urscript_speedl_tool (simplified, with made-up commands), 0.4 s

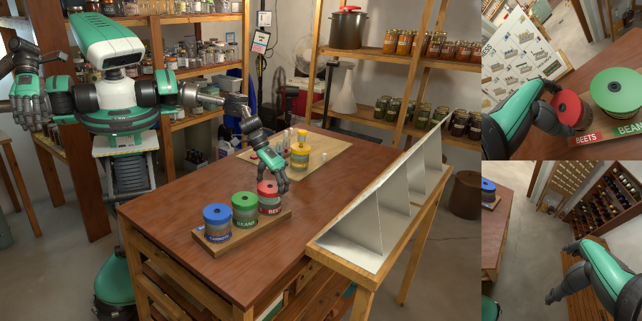R -608 327 923, 0 100 0, 31 0 -95, 96, tips 15 -12 123, 21 106 124, 4 106 125, -13 107 122, -28 104 102. L 102 566 927, 0 100 -1, -75 0 66, 77, tips 13 -1 125, 24 -93 125, 6 -92 125, -10 -43 56, -22 -42 51. Base. Camera 686, 0 45 89, 100 0 0

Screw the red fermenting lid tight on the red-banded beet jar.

right: speedl(in_tool([0.000, 0.000, 0.000, 0.00, 0.00, 0.00]), a=5)
right: rq_move(0)
right: set_thumb([0.000, 0.000, 0.000])
right: set_index([0.000, 0.000, 0.000])
right: set_middle([0.000, 0.000, 0.000])
right: set_ring([0.000, 0.000, 0.000])
right: set_little([0.000, 0.000, 0.000])
left: speedl(in_tool([0.002, -0.003, 0.008, 0.00, -0.02, 1.98]), a=5)
left: rq_move(90)
left: set_thumb([0.000, 0.000, 0.000])
left: set_index([0.000, 0.000, 0.000])
left: set_middle([0.000, 0.000, 0.000])
left: set_ring([0.000, 0.000, 0.000])
left: set_little([0.000, 0.000, 0.000])
set_base([0.000, 0.000, 0.000])
